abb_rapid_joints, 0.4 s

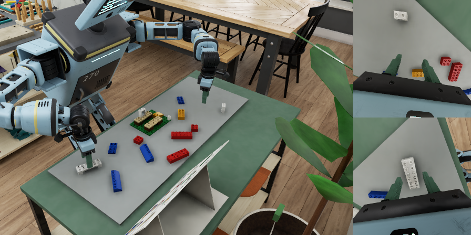R joints 123 75 -103 125 85 -82 -18, 401 -355 58, -1 -1 -100, -93 37 0, 55. L joints 123 44 -94 90 92 -88 67, 565 260 108, -1 1 -100, 35 -94 -1, 55. Torso joints 365. Base. Camera 1175 -880 938, -45 66 -60, 81 59 4
T_ROB_R: MoveAbsJ [122.8,75.2,-102.8,124.9,84.7,-81.9,-17.9], vmax, fine, tool0;
T_ROB_R: g_MoveTo 54.7;
T_ROB_L: MoveAbsJ [123.0,43.5,-94.3,89.8,92.3,-88.4,66.9], vmax, fine, tool0;
T_ROB_L: g_MoveTo 54.7;
Set_torso [365.1];
Set_base [0.0,0.0,0.0];

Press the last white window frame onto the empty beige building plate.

T_ROB_L: MoveAbsJ [120.3,41.4,-93.4,70.6,90.9,-87.5,56.4], vmax, fine, tool0;
Set_base [-0.1,-0.1,0.0];
